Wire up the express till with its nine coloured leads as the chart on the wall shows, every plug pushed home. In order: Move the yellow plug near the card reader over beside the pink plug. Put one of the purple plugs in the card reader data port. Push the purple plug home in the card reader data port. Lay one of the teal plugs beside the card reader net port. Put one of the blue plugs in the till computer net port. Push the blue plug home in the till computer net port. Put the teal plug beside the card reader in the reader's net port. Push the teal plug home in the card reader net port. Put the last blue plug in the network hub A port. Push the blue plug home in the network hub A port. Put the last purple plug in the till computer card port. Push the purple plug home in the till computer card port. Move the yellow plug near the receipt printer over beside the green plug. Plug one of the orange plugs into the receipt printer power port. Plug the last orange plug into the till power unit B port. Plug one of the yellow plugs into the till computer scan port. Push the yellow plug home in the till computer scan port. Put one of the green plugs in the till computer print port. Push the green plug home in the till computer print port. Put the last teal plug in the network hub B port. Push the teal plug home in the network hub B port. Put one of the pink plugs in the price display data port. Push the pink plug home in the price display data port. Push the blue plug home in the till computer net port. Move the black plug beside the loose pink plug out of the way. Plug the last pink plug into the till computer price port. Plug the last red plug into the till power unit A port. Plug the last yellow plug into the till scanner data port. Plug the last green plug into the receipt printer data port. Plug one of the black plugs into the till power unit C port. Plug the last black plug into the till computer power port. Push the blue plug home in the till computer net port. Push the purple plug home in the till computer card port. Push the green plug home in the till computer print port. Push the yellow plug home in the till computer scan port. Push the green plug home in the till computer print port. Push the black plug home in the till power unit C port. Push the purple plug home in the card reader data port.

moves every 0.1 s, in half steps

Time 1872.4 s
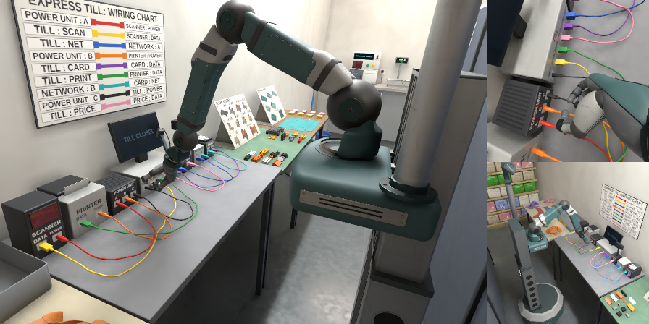C521 R426611476419555478531570564010t517529606i518564608m506544575e496485450

R514496408482504484500
R505496396479506481500
R495498390480506478500
R490496387482506476500
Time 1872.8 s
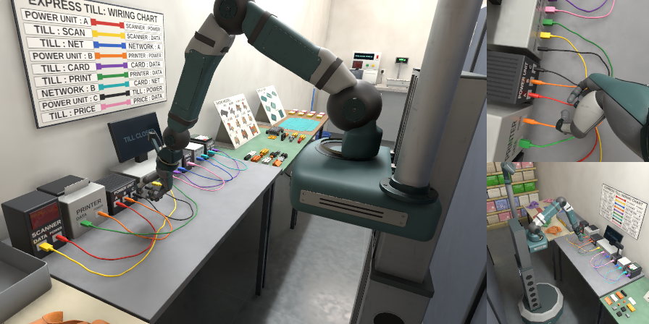C521 R427611458425560474541574554010t517529606i518564608m506544575e495480439

R488496386483508473500
R486494388487508472500
R487494390489508474500
R491496397494506475500
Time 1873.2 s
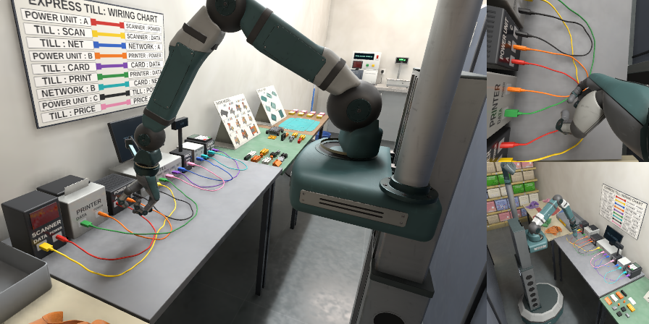C521 R425610431437572471559569541010t517529606i518564608m506544575e492480426

R495496404497506478500
R498496424498506482500
R499498447499504488500
R500498473500500494500
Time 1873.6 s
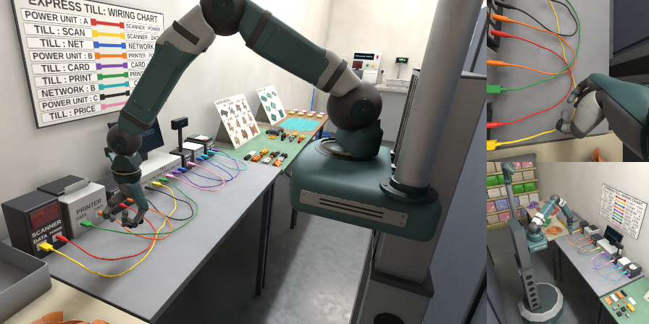C521 R425610415446579472570561537010t517529606i518564608m506544575e490482417

hold
R500500500500500500500
hold
hold
hold
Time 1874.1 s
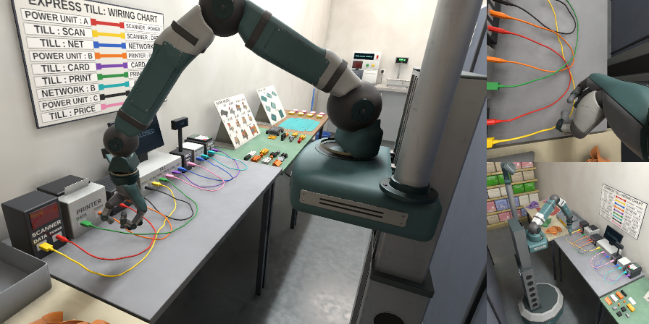C521 R425610414446580472570560537010t517529606i518564608m506544575e490482416

B500500495
B500500487
B500500476
R501500504 B500500466
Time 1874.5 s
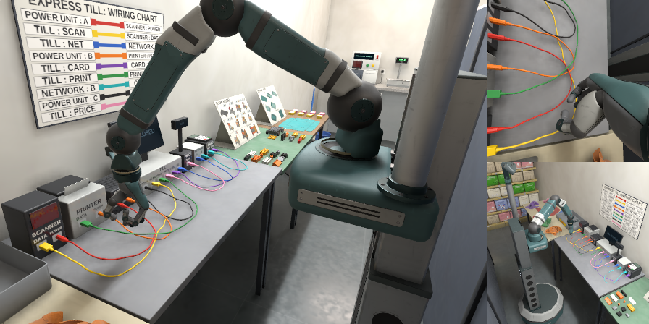C521 R425610417446580473571561536010t517529606i518564608m506544575e491482419

B500500456
B500500448
B500500441
R499500502 B500500435
